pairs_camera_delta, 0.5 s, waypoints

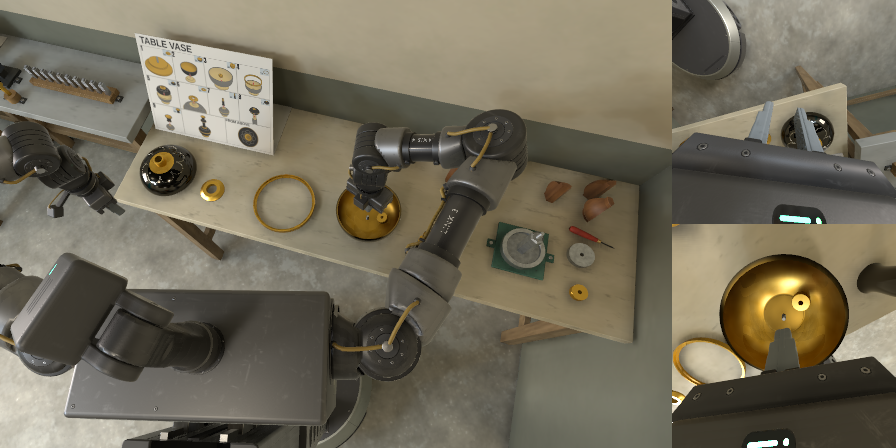R 87 -47 1064, 5 35 94, 77 58 -26, 0. L -577 -48 1030, 5 35 93, -69 -67 29, 31. Base. Camera 1098, -5 -35 -93

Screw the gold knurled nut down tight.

R: position x=+8 y=+3 z=+10 rotation rx=+3.9 ry=+9.4 rz=+13.2 grip=+37 | L: position x=+0 y=+0 z=+0 | base forward=+0 left=+0 turn_left=+0.0
